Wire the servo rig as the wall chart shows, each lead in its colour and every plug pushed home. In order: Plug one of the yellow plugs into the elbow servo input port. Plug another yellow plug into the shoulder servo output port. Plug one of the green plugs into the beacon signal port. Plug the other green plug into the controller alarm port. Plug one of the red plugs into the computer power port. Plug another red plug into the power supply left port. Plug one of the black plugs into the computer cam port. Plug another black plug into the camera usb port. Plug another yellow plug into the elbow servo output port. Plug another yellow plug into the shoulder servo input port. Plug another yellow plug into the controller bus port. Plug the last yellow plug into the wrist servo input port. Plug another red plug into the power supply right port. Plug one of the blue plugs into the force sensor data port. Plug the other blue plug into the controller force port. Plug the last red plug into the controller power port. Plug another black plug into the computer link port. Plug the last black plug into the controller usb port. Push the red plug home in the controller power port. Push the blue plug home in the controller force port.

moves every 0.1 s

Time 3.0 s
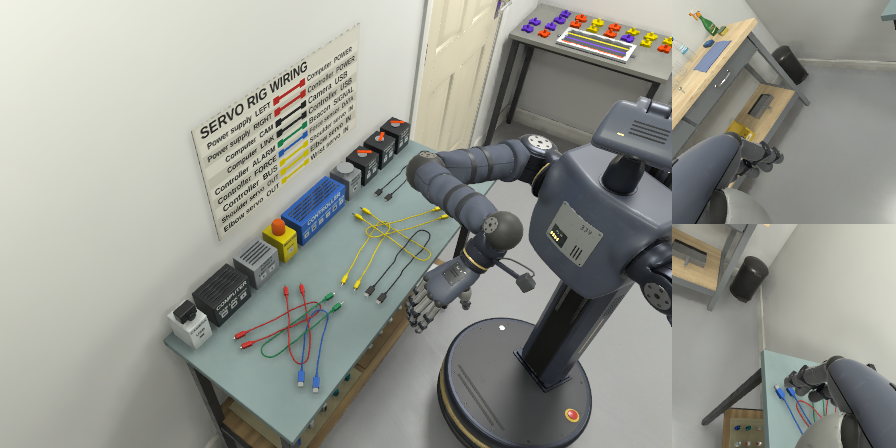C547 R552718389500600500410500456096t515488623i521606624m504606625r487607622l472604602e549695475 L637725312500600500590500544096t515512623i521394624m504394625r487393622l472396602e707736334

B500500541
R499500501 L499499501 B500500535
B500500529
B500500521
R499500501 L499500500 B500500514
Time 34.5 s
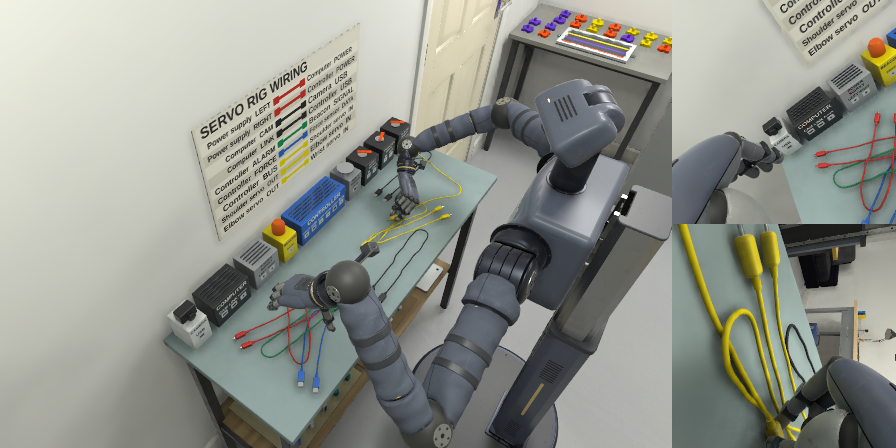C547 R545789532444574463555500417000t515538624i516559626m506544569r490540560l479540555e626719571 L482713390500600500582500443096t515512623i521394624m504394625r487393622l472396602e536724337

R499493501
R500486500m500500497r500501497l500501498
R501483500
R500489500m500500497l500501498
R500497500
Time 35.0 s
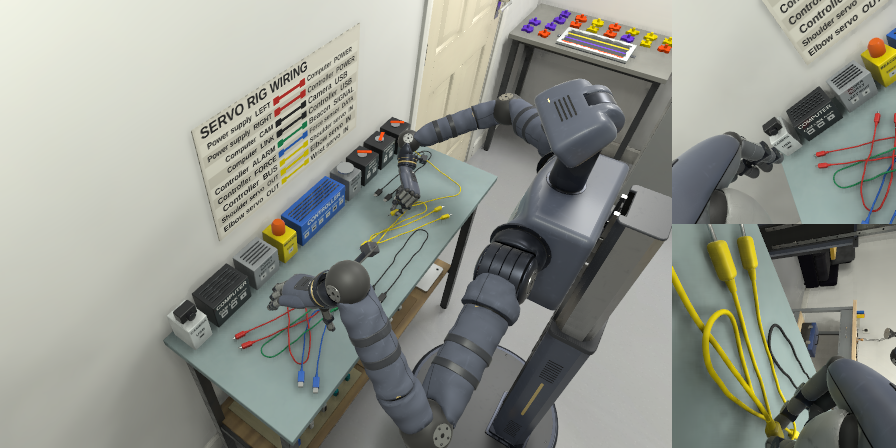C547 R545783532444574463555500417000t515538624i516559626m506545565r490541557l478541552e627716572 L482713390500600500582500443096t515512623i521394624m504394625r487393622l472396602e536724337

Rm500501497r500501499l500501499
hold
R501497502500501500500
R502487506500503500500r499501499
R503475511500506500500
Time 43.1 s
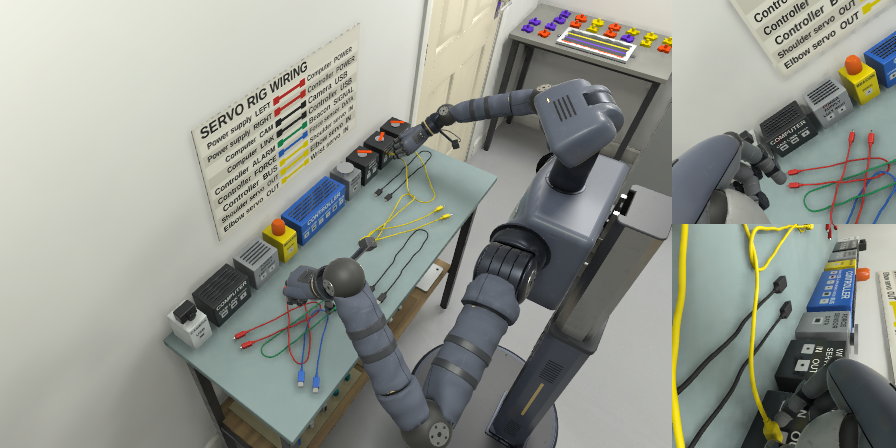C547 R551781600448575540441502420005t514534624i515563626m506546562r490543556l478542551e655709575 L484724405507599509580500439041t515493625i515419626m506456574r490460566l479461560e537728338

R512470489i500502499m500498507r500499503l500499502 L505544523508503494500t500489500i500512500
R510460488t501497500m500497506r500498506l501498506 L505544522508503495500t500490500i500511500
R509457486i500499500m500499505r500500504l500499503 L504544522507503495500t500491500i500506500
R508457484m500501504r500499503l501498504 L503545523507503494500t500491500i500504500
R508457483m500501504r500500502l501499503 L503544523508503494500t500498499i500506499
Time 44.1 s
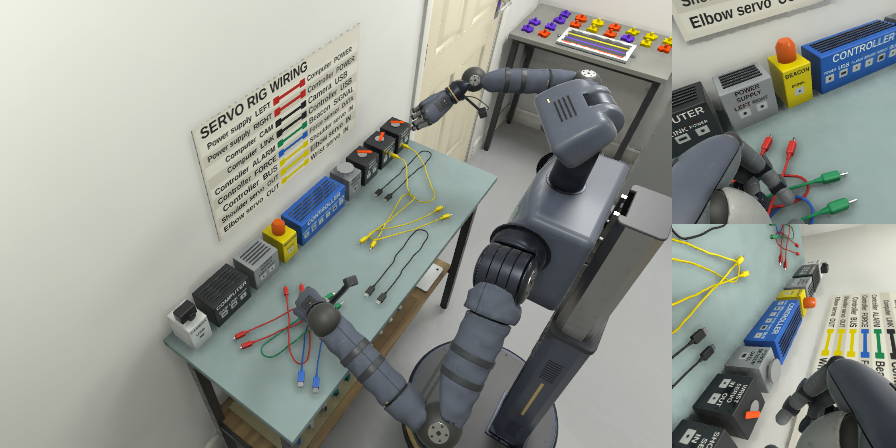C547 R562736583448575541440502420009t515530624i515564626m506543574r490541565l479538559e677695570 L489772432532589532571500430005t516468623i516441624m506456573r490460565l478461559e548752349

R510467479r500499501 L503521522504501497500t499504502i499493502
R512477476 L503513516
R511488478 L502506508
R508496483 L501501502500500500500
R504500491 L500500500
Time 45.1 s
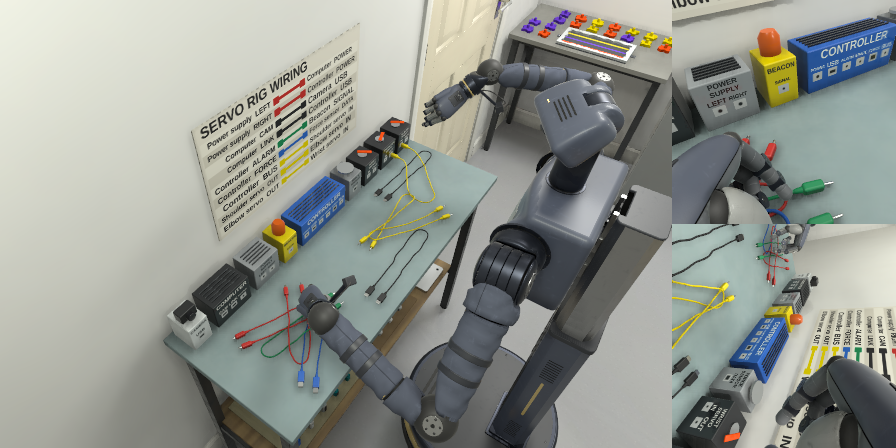C547 R568725571448575540440502420009t515530624i515564626m506543574r490540566l479538559e683695567 L492780441535587535570500429012t515472625i515435626m506456574r490460566l478461560e548757354

L513520512
R500500500 L509517508
L505514504
L501510501
L500506499
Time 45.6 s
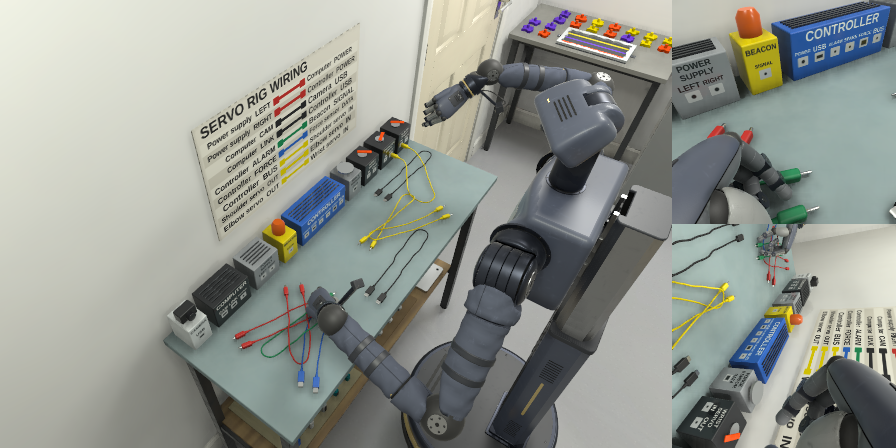C547 R568725571448575540440502420009t515530624i515564626m506543574r490540566l479538559e683695567 L496789445535587535570500429012t515472625i515435626m506456574r490460566l478461560e552760356

L500504500
hold
hold
hold
L500501500t499493500i500506500
L500499500
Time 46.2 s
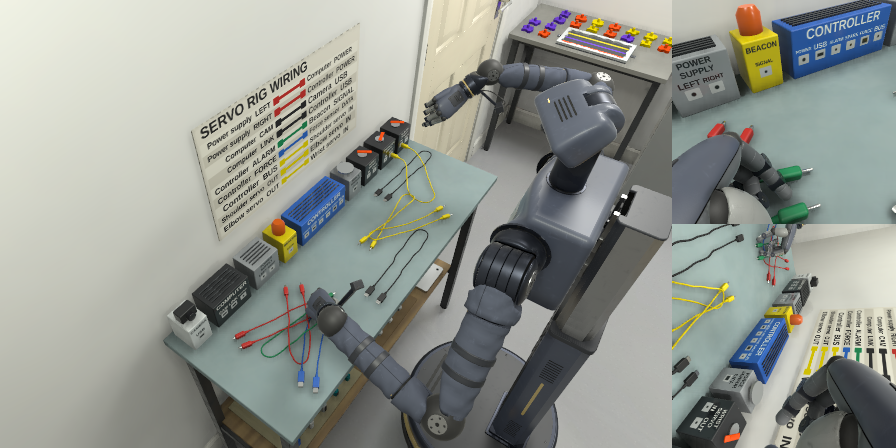C547 R568725571448575540441502420009t515530624i515564626m506543574r490540566l479538559e683695567 L496789445535587535570500429011t516472625i515436626m506456574r490460566l478461560e552760356

Li500506500
Lt500494500i501506500
Lt500498500i501506500
Lt501490497i502510497m500500499r500500499l501500499
Lt502480492i503519491m500500497r500500497l501500497
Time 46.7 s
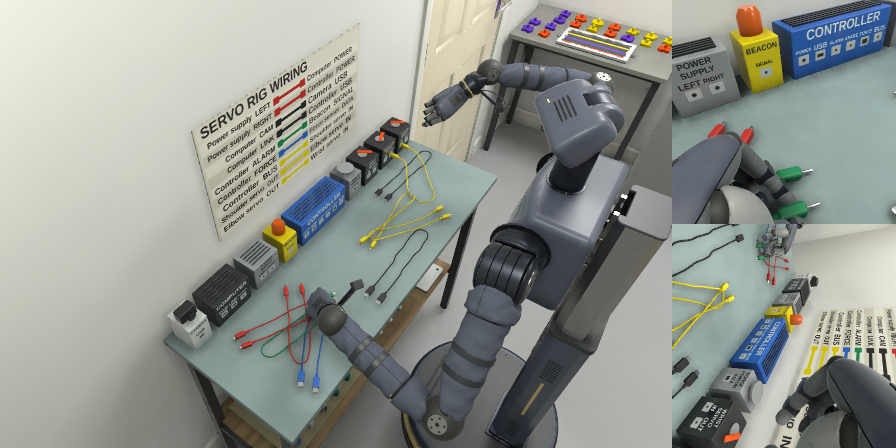C547 R568725571448575540440502420009t515530624i515564626m506543574r490540566l479538559e683695567 L496789445535587535570500429002t515466625i516442627m506456574r490460566l478461559e552760356

L501499500t502479491
L500496500t501485495i502513495m500500497r500500497
L500492500m500500497r500500497l501500498
L500487500m500500497l501500498
L500484500m500500497r500500497l500500498
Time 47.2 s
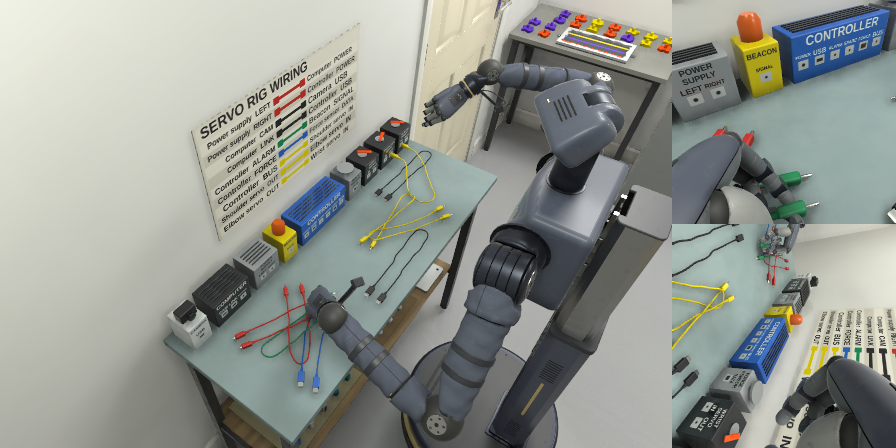C547 R568725571448575540440502420009t515530624i515564626m506543574r490540566l479538559e683695567 L496786445535587535570500429001t515465624i516442626m506456569r490460561l479460555e551760355

L500488500m500500497r500500497l500500498
hold
Lm500500497r500499497l500499498
hold
hold
Lm500499497r500499499l500499499
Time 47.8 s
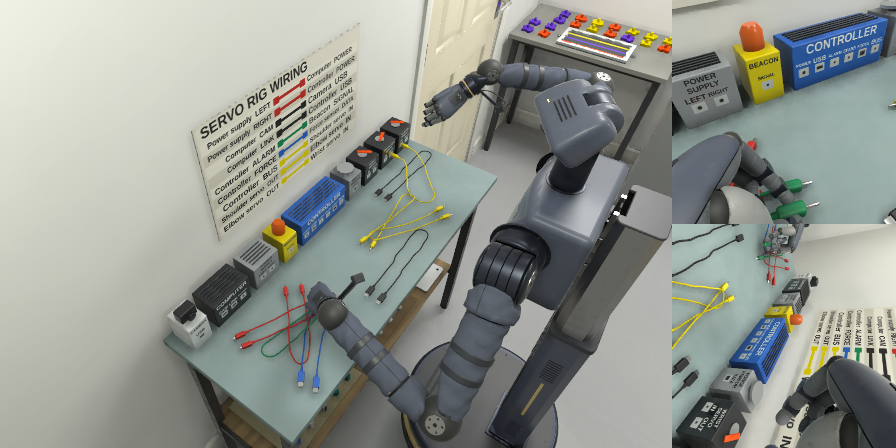C547 R568725571448575540440502420009t515530624i515564626m506543574r490540566l479538559e683695567 L496783445535587535570500429001t515465624i516442626m506456565r490459557l478459552e550759355

L500496500
L499485499
L498474498501499499500t502487495r499499499l500499499
L494469495503495497500
L490466491506490495500
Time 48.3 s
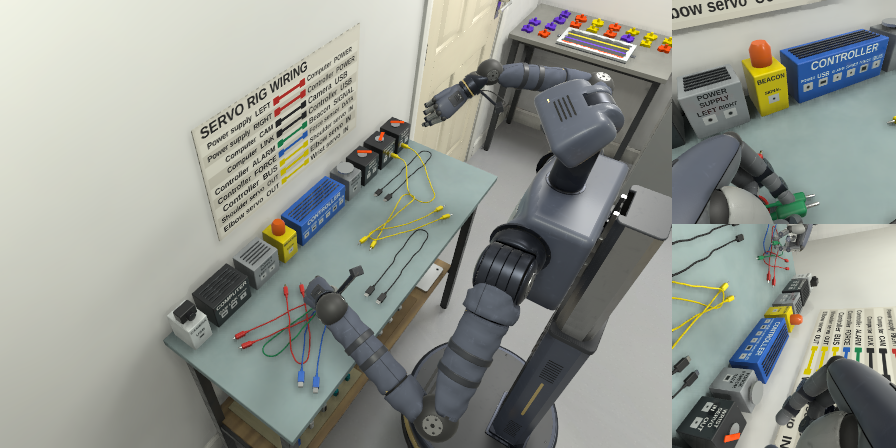C547 R568725571448575540440502420009t515530624i515564626m506543574r490540566l479538559e683695567 L495773444536585538573500431002t515465624i516442626m506455562r490458556l478458551e548756354

L486464488510484493500
L483462485513480491500
L482460483515477491500t502484495i503516494r500499500
L481460483515476492500t502486496i502515495
L481460483516476494500t502483494i503518493e511511508
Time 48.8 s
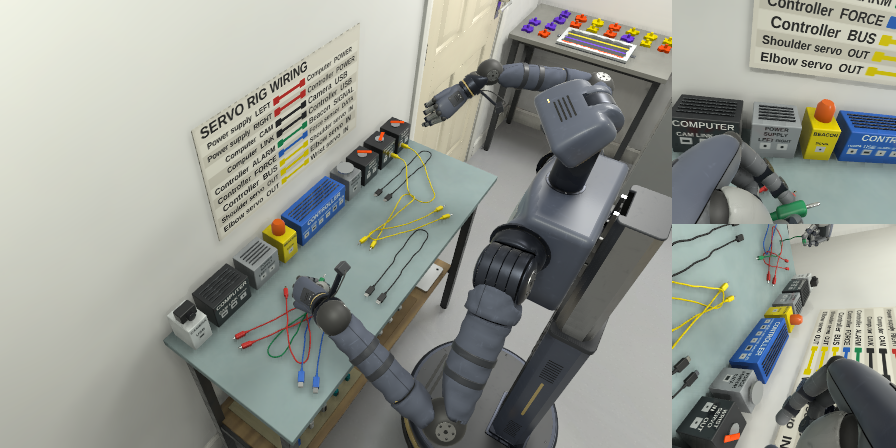C547 R568725571448575540441502420009t515530624i515564626m506543574r490540566l479538559e683695567 L485751437526567569593500464001t515465624i516442626m506455562r490457556l478458551e552758353

L481460483516476496500t503480492i504521491
L482459483516476497500t504477491i505523489
L482459484515476498500t504474489i505526487
L483459485515476500500t504473488i505527486
L485458487514476502500t504474489i505525488
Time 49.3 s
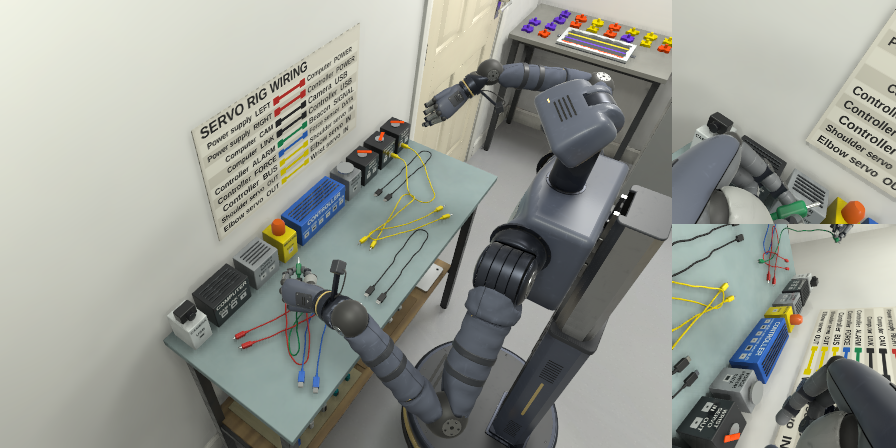C547 R568725571448575540440502420009t515530624i515564626m506543574r490540566l479538559e683695567 L473727428491542590599500510001t515465624i516443625m506455562r490457556l478458551e554763359

L487457489513476503500t504471487i505528486
L488456490512476504500i505528485
L489455492511476505500
L490454494510476505500
L492453495509476506500
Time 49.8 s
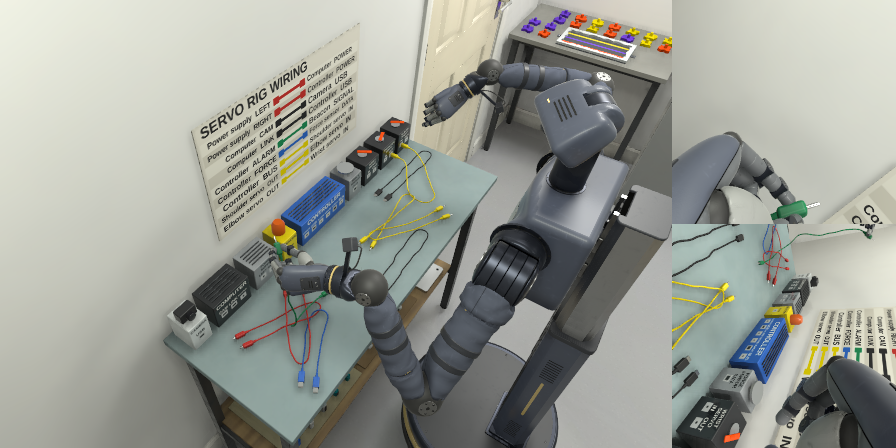C547 R568725571448575540440502420009t515530624i515564626m506543574r490540566l479538559e683695567 L465702422448519583585500553001t515464624i516443625m506455562r490457556l478458551e542765372

L495452497508475506500i505527486
L498452499507475506500t503479492i504520491
L499451500506476507500t503481493i503518492
L500451502504476507500t503480492i503519491
L501451503503476506500t502487496i502513495
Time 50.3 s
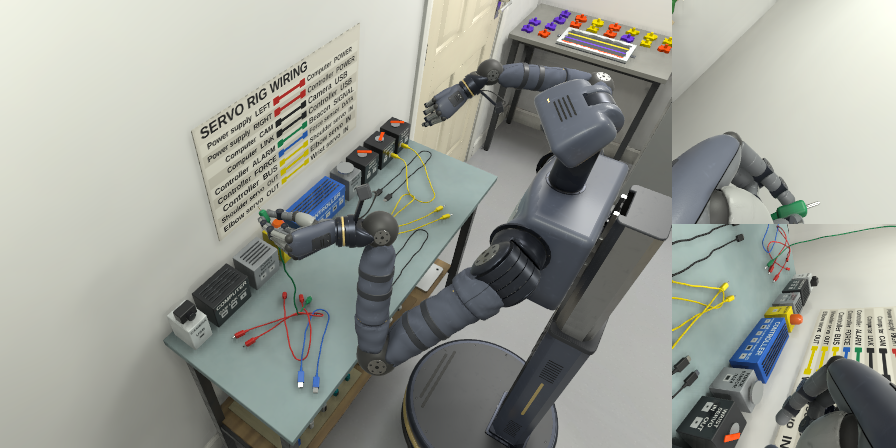C547 R568725571448575540440502420009t515530624i515564626m506543574r490540566l479538559e683695567 L463674421414502552552500586001t515464624i516442625m506455562r490457556l478458551e517750390

L501452503502476505500t502486496i502514495
L501455503502478504500t502487496e475460544
L502463502501482503500t503484494i503516494e486471545
L502474502500487501500t503481493i504519492e493480534
L500487500500494501500t503478491i504522490e498490517
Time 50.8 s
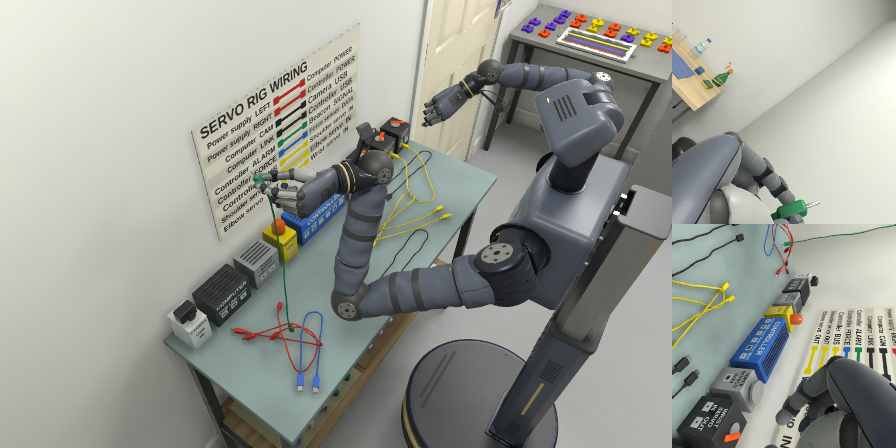C547 R568725571448575540440502420009t515530624i515564626m506543574r490540566l479538559e683695567 L463653421402496517517500599001t516464624i517442625m506455562r490457556l478458551e505731411

L500496499t503476490i504525488e500498504
Lt504473488i502528486
Lt505471487i503529485
hold
hold
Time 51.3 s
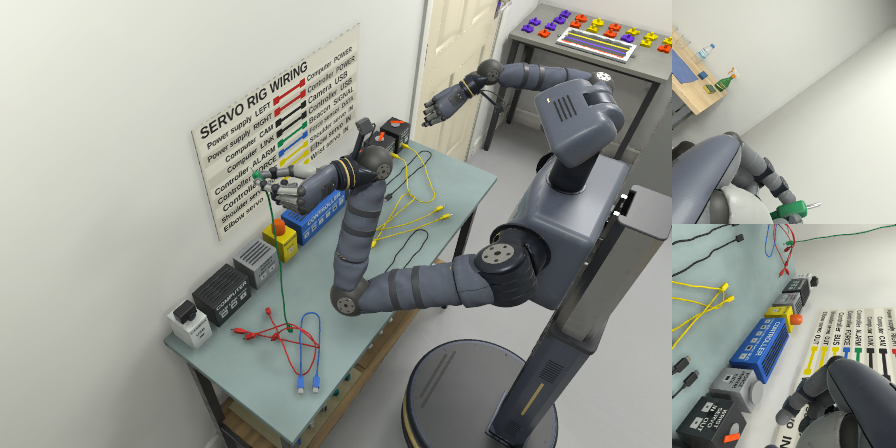C547 R568725571448575540440502420009t515530624i515564626m506543574r490540566l479538559e683695567 L463652421401495516516500599000t515464624i517443625m506455562r490457556l478458551e505730412

L501500502i505529485
L508502511e505504519
L516504523500502499500e512509539
L523506535500503498500e519509551
L528506542499503498500e522507551
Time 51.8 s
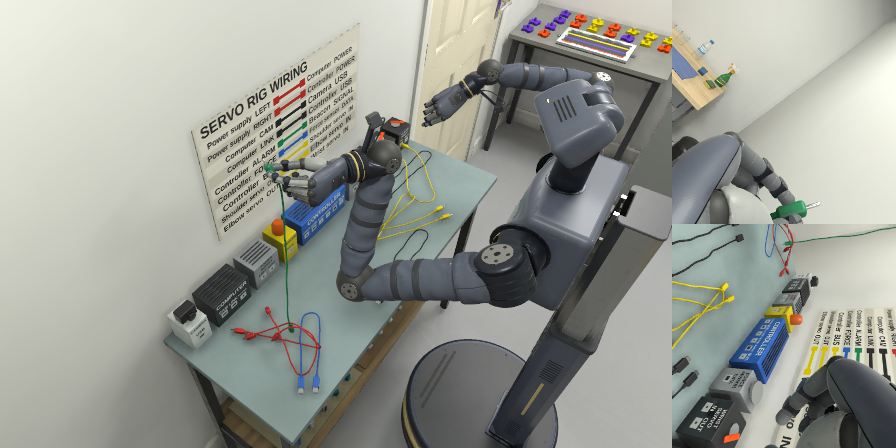C547 R567725571448575540440502420009t515530624i515564626m506543574r490540566l479538559e683695567 L469654430402496519519500598000t515464624i516443625m506455562r490457556l478458551e510733427

L529506543499503498500e520503542
L528507541500503497500e516498532
L528507541499504495500t507471487i506528486e515494529
L528507542499504495500e516493529
L529507543499504495500
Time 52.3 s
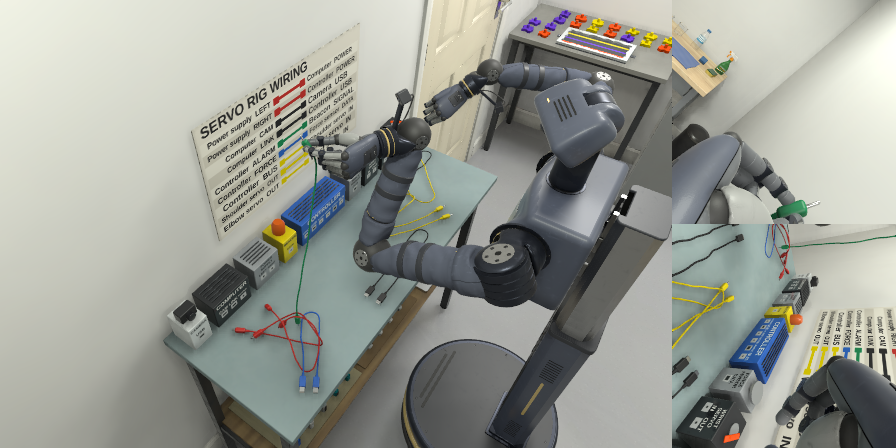C547 R567725571448575540440502420009t515530624i515564626m506543574r490540566l479538559e683695567 L485658454403503525525500597001t516464624i516443625m506455562r490457556l478458551e519732446

L529507543498504494500e526497534
L527510541498504494500e534502534
L525516539498503493500t503474489i505525488e538508529
L520527534497503493500t503472488i506527487e537516519
L514530525498503494500t503471487i506528486e529520508
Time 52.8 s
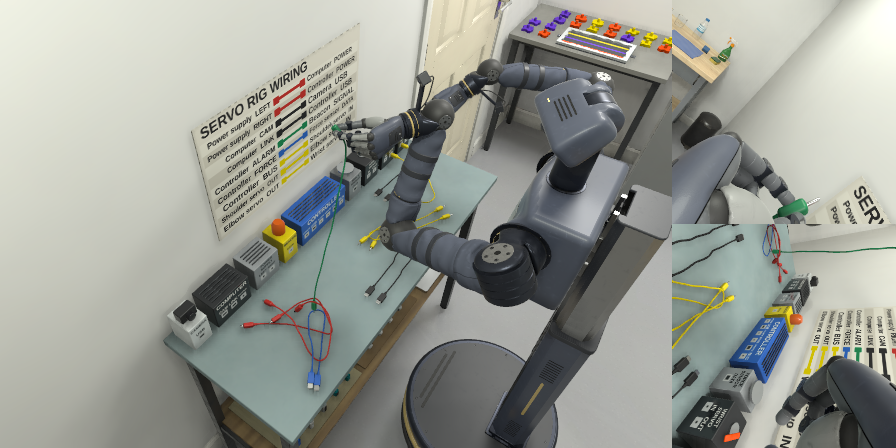C547 R568725571448575540440502420009t515530624i515564626m506543574r490540566l479538559e683695567 L500667477406516531531501595001t517464624i516443625m506455562r490457556l478458551e537735462

L506518512499502496500t502474489i505526488e515511503
Lt502477490i505523489
Lt501480492i504520491
Lt500487496i502513495r500499499
L500500500
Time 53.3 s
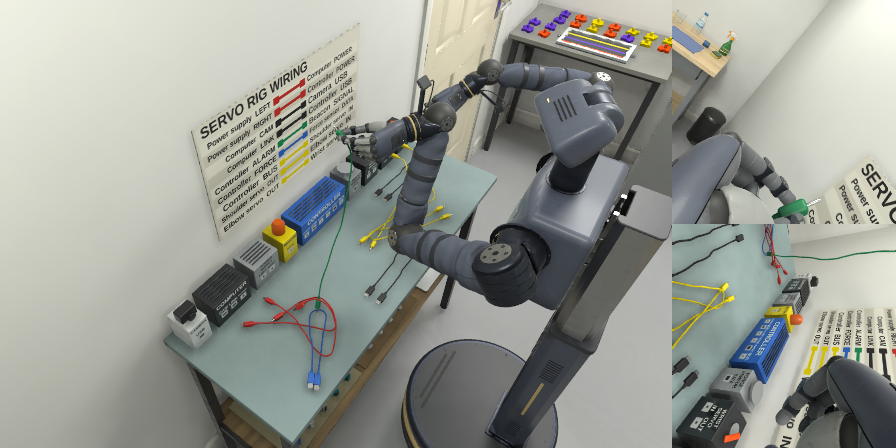C547 R568725571448575540441502420009t515530624i515564626m506543574r490540566l479538559e683695567 L501672480407520532533500594001t517464624i517442625m506455562r490457556l478458551e541738462

Li501514495
L496500500
L486502500500501499500e491499495
L478508501499502497500e487502490
L478525500497502493500e494512487
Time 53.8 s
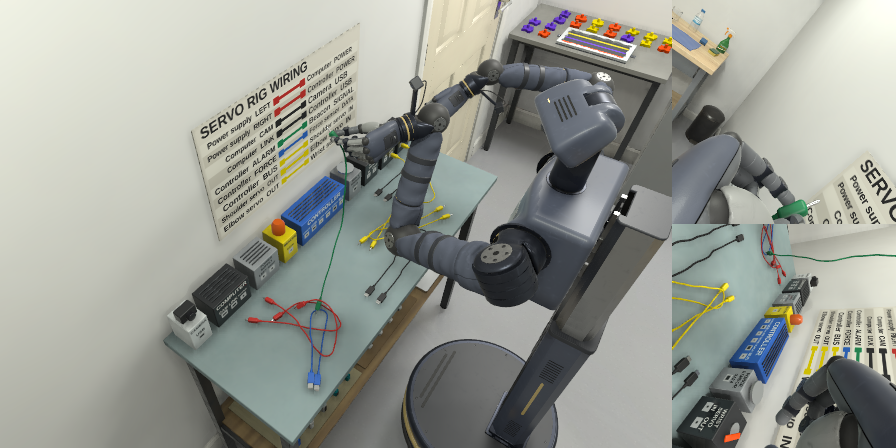C547 R568725571448575540440502420009t515530624i515564626m506543574r490540566l479538559e683695567 L496673480408522533534500594002t516465625i516442625m506455562r490456555l478458551e538738460

L483540500496503491500e503523484
L489546500496504491500e509528483
L492548500496503490500e511528482
L493549500496503490500e511526481
L493549499495504490500e509524480
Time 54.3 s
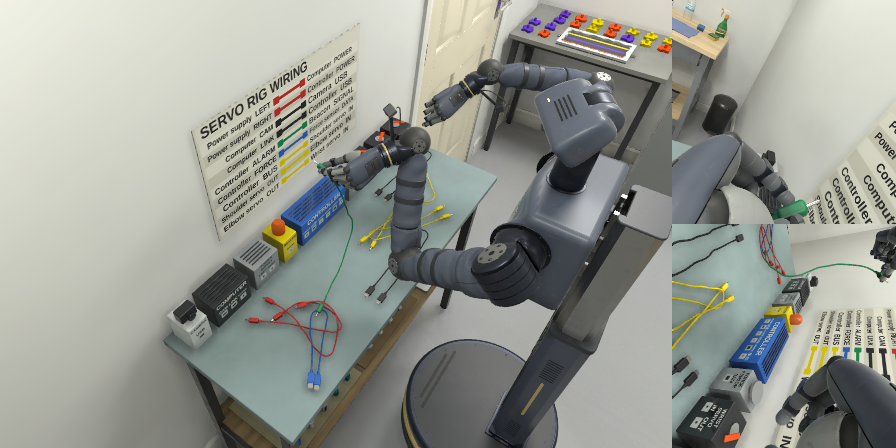C547 R568725571448575540440502420009t515530624i515564626m506543574r490540566l479538559e683695567 L489699481416540536540501592002t516465625i516442625m506455562r490456555l478458551e542752450

L493548499495504490500e508522479
L493548500495503490500e507519479
L493549501495503490500t501485495e505518477
L493549500495504490500e502516476
L493548500495504490500t501484494i503516494e500513475
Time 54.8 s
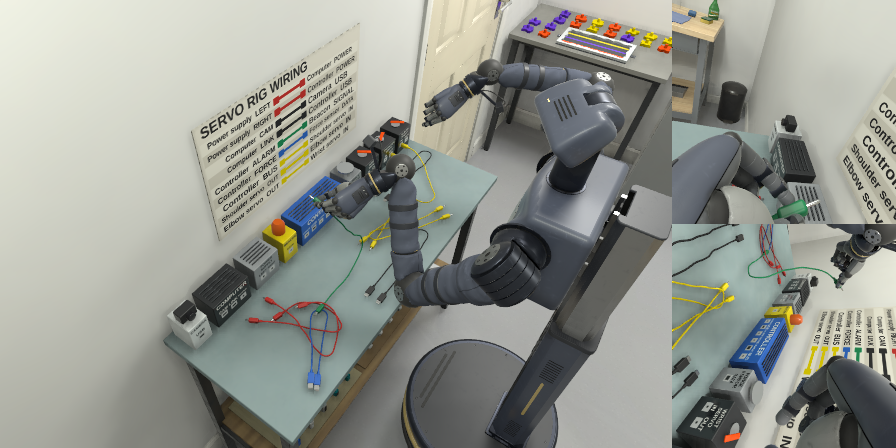C547 R568725571448575540441502420009t515530624i515564626m506543574r490540566l479538559e683695567 L486727481428558537546502589002t516465625i516442625m506455562r490456555l478458551e546763438

L493548500495503491500t502481492i504519492e499511476
L493549500494503491500t502478491i504522490e504511480
L493549500494504490500t502476490i503525488e509511484
L492548501495504490500t503473488i502528486e509509487
L490548501494503491500t504472487i503530485e507507488
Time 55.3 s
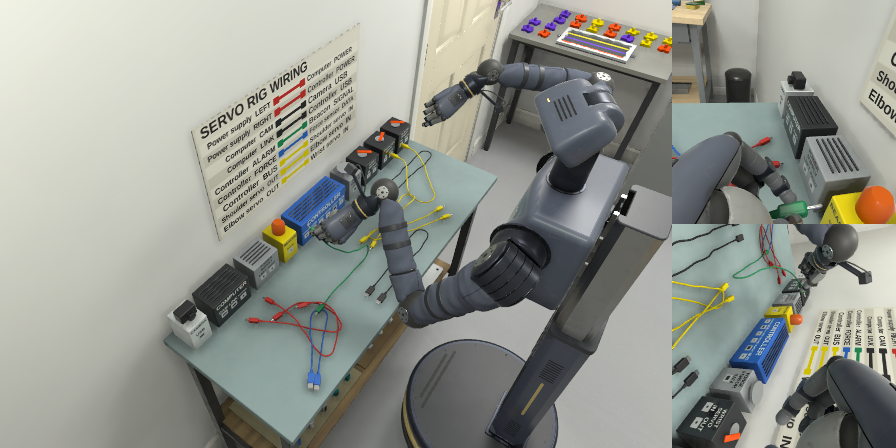C547 R568725571448575540441502420009t515530624i515564626m506543574r490540566l479538559e683695567 L482755481442574534552502585000t515464624i518442625m506455562r490456555l478458551e548769427

L486547501494503491500t505471487i504529485e503505491
L484545502495504492500
L483541504496503495500t506471487
L485534507498501497500
L487522508
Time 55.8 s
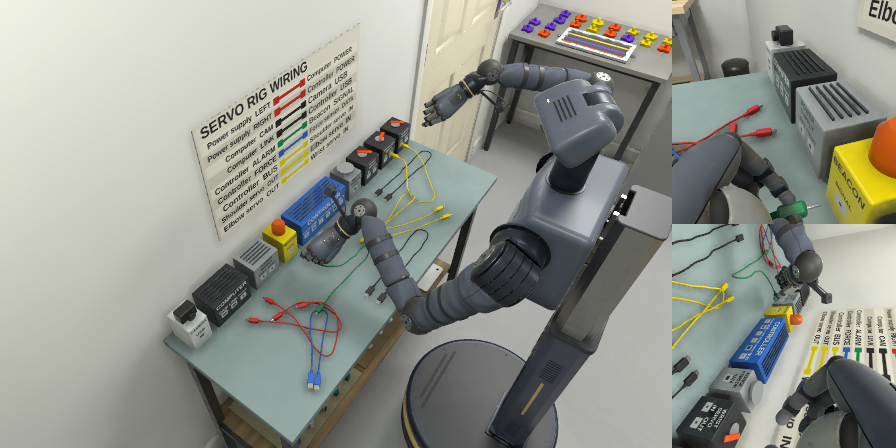C547 R568725571448575540440502420009t515530624i515564626m506543574r490540566l479538559e683695567 L474779483453583530557502582000t515464624i516443625m506455562r490456555l478458551e549770425

L490511507
L495504504t505472487i505528486
L499500501t504480492i503521491
Lt504487496i502513495
Lt503488496i500514495
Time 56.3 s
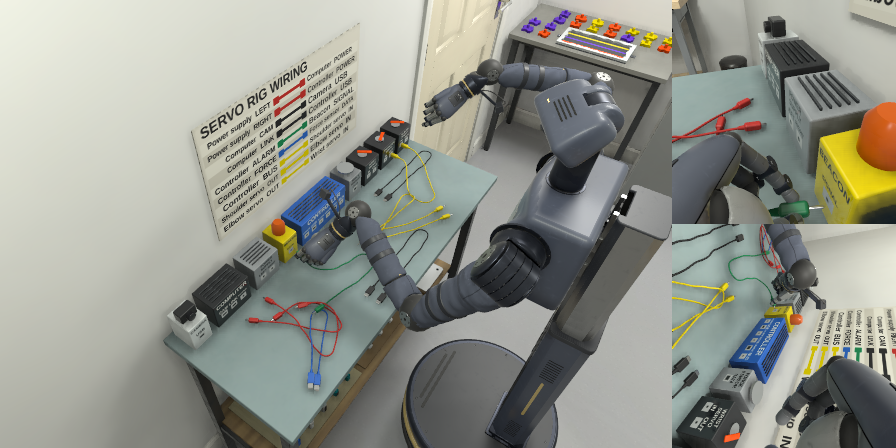C547 R568725571448575540440502420009t515530624i515564626m506543574r490540566l479538559e683695567 L471782485453583530557502582000t516464624i521442626m506455562r490456555l478458551e548770426

Li497515494
Li500514495
hold
hold
L500500499499497499500
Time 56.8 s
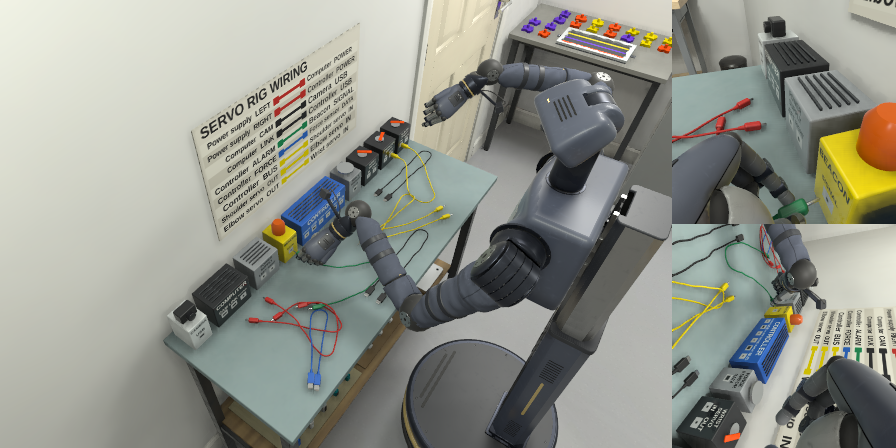C547 R568725571448575540440502420009t515530624i515564626m506543574r490540566l479538559e683695567 L472782485453583530557502582001t517465624i516442626m506455562r490456555l478458551e548770426

L501500498498493499500
L499500500499495499500
L497500502
hold
hold
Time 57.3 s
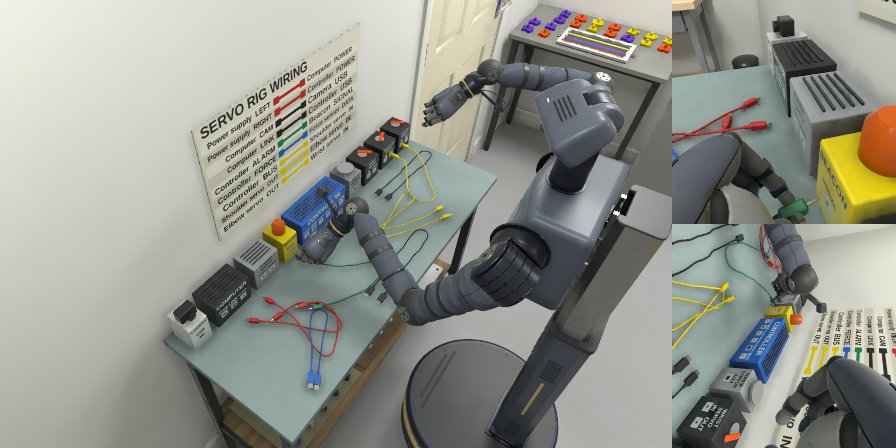C547 R568725571448575540440502420009t515530624i515564626m506543574r490540566l479538559e683695567 L471782485453584526551502586001t518465624i516442626m506455562r490456555l478458551e548768429

Lt500487496
hold
hold
L500500499499505498500
L499500499497509496500
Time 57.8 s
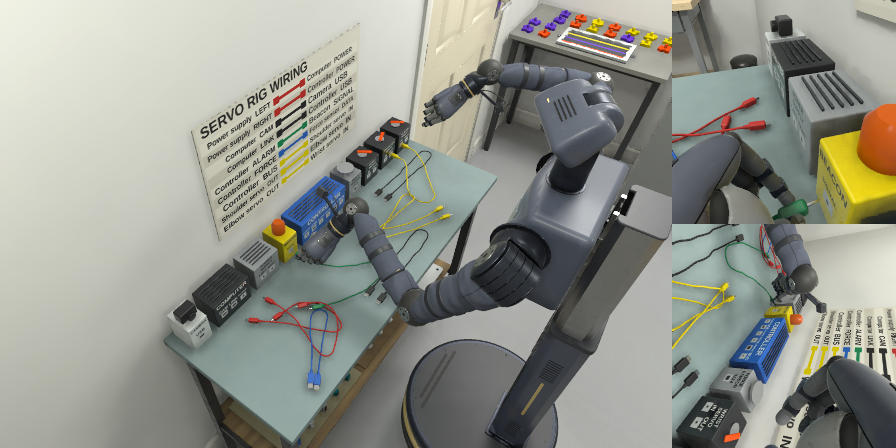C547 R568725571448575540440502420009t515530624i515564626m506543574r490540566l479538559e683695567 L471782485455585527554502584002t517465624i516442625m506455562r490456555l478458551e548769429

L499499499497511496500e492500489
L498499499497511496500
L498500500498507498500
L497500502
L497500503
